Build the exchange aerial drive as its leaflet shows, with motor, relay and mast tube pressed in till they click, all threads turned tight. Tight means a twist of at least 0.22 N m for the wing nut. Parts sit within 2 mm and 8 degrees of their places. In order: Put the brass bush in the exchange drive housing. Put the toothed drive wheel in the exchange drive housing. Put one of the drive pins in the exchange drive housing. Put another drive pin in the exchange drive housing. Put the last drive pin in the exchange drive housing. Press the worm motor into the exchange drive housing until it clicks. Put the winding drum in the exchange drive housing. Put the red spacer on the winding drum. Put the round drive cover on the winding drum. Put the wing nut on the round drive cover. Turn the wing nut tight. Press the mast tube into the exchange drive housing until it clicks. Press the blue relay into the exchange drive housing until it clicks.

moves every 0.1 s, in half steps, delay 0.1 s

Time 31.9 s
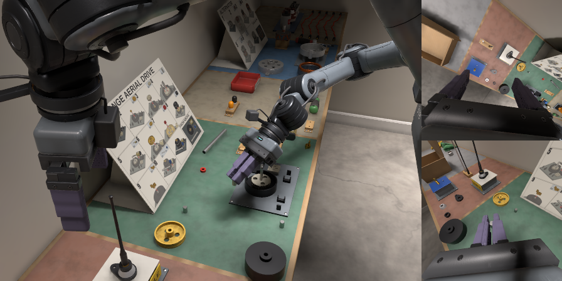C535 R512654432434557451440499580011e609616523 L461582338492599508498492600094e540509357

R562500583500494500500
R559506580498494500500
R554516572
R544530558500496500500
R533544543
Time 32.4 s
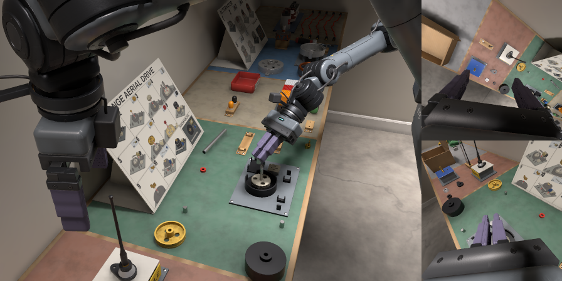C535 R529656454437557447436500577011e634598532 L461582338492599508498492600094e540509357

R521552527500498500500
R510554515
R503544506
R500532502
R500520500
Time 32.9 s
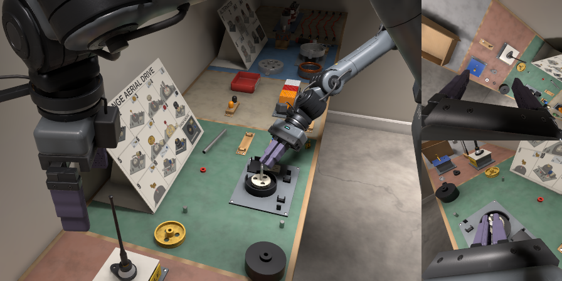C535 R535668461438557446434500575011e638597532 L461582338492599508498492600094e540509357

R500510500
hold
hold
hold
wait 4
R500508500
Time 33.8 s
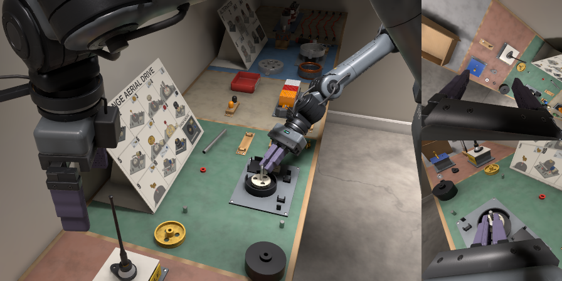C535 R535671461438557446434500576011e638599532 L461582338492599508498492600094e540509357

R498516500
R498518500
R500514500
R502512500
R500512502
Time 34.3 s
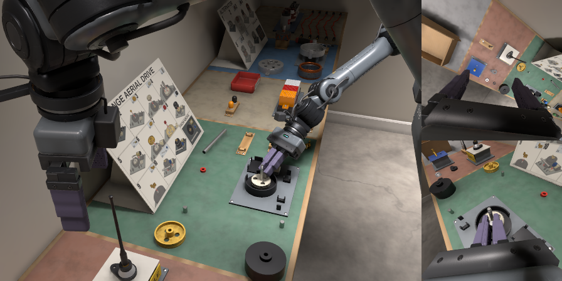C535 R535675461438557446434500575011e637601531 L461582338492599508498492600094e540509357

R500510502
R500512500
R500506498
hold
hold
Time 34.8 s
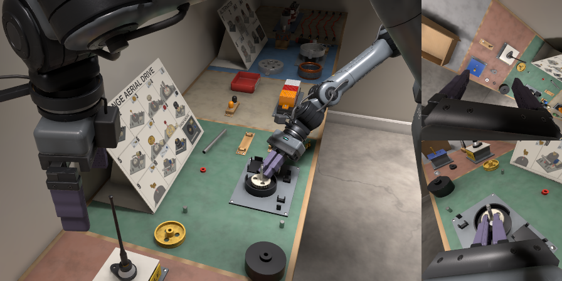C535 R535677461438557446434500575011e637602531 L461582338491599508498492600094e540509357

R500502500500500498510
R500502500500500498505
hold
hold
R500494500
R500484500
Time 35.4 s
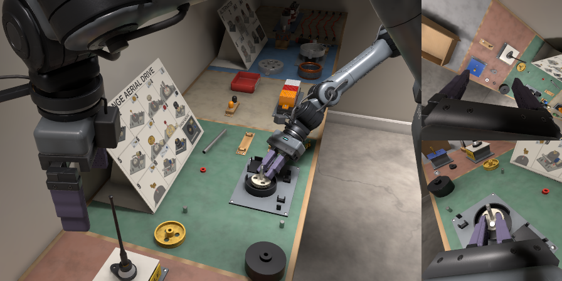C535 R535677461438557446434500575017e637602531 L461582338492599508498492600094e540509357

R500478500
R500478500
R500484500
hold
hold
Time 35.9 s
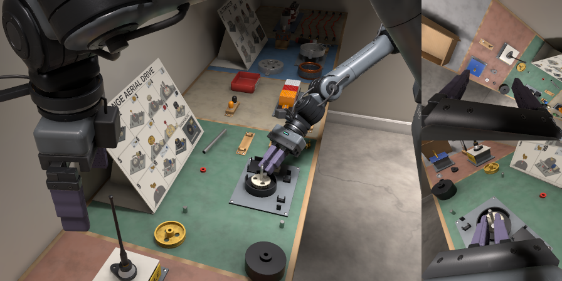C535 R535672461438557446434500576016e638599531 L461582338492599508498492600094e540509357

hold
R500482500500500502510
R500462500
R500438498502500498500
R500426488505502493500
R505462457517506477500
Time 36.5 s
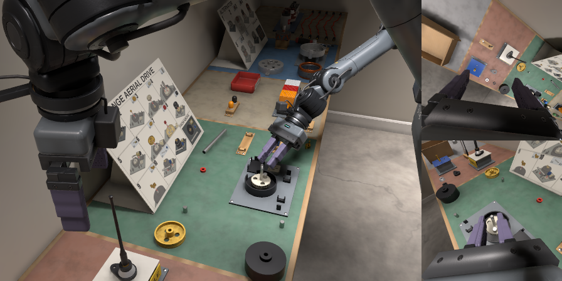C535 R535664461438558446434500576026e639595532 L461582338492599508498492600094e540509357

R510510425528512461500
R509532416532514458500e348584472
R510538421532514458500e304560454
R513538427532512456500e278522430
R512538425530512457500e276486404
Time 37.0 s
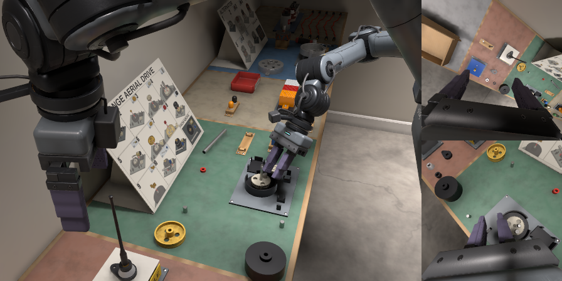C535 R537665444457584468443502582026e609607527 L461582338492599508498492600094e540509357

R512536425530512457500e292448387
R515534431528512459500e325428378
R513528443525512464500e370428383
R511520458516508471500e421450411
R508512472509506480500e456468442
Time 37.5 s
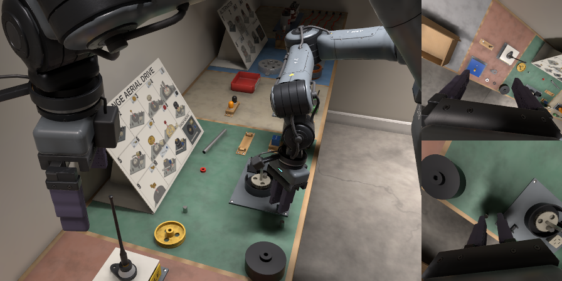C535 R541674424490599495453500588026e559595498 L461582338491599508498492600094e540509357

R504508485504504489500e477478467
R501504492501500496500e487482482
hold
R502500498500500500500
hold
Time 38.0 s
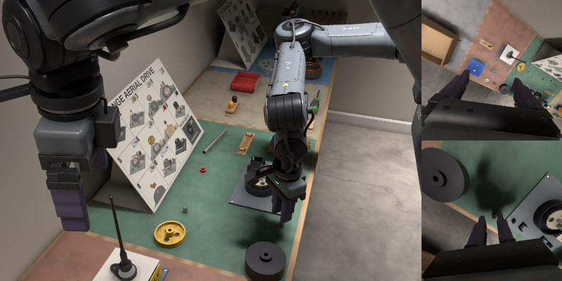C535 R541676420500600500455500589026e552589489 L461582338492599508498492600094e540509357

R500500500
hold
hold
R500512502
R499524504e500500498
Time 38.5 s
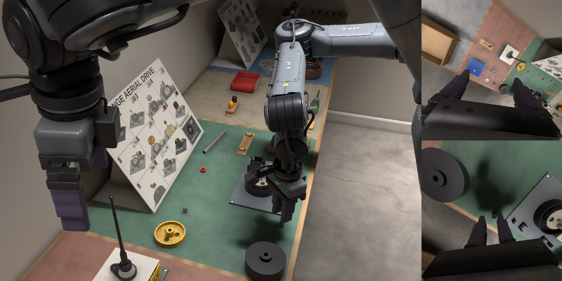C535 R542676420500600500455500589026e552589489 L461582338492599508498492600094e540509357

R499534504e497494496
R499540504e495490493
R501534504e494492491
R500520502e497496496
R500508500e497494496
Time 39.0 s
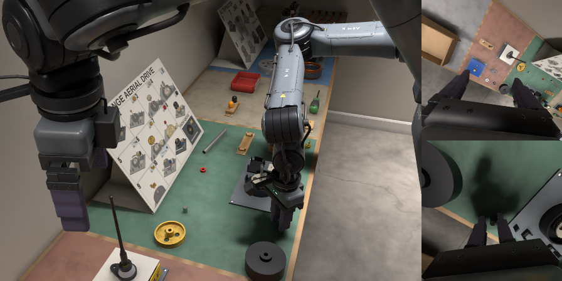C535 R541685421500600500455500589026e551588488 L461582338492599508498492600094e540509357

Re497494496
hold
hold
R500500500500500500482
hold
hold
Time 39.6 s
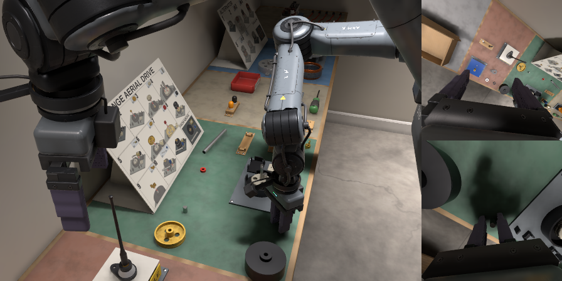C535 R541686421500600500455500589026e551587487 L461582338492599508498492600094e540509357

hold
hold
hold
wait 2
R500484500e495476497
R500464500e494452499
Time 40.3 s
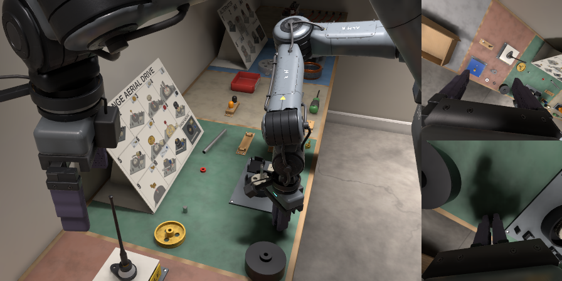C535 R542685421500600500455500589011e551587487 L461582338492599508498492600094e540509357

R500442500e496446501
R500424500e500430502
R498412502e503412504
R495410507500502500500e511414508
R492420526500508498500e524418521
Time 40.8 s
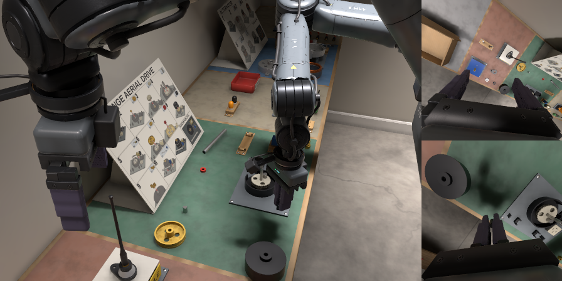C535 R541666422499600500455500590011e550569488 L461582338491599508498492600094e540509357

R486432549500516498500e536428537
R473460571500524500500
R469490586500528500500
R468504592500528500500
R466512592502528500500
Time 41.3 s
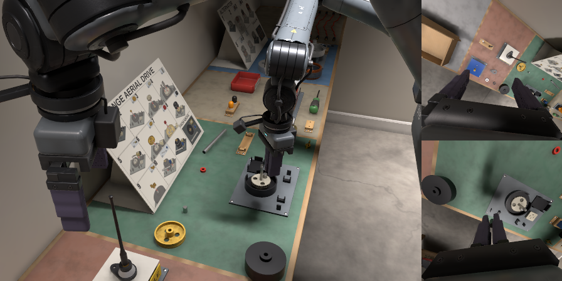C535 R535654439500600500474500597011e560555500 L461582338492599508498492600094e540509357

R471522584502526500500
R473530571500524500500
R479542556500518500500
R486550539500512502500
R493552521500508502500
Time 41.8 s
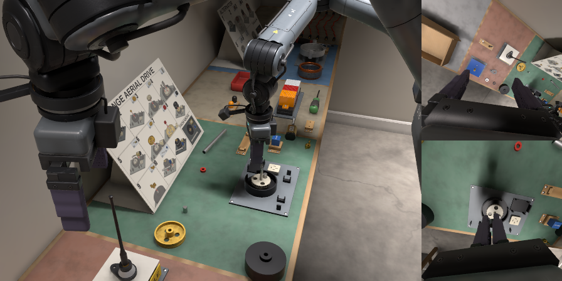C535 R528663459500600500495500600011e569561511 L461582338491599508498492600094e540509357

R496550511
R496538503
R498526500
R502516500
R500508500
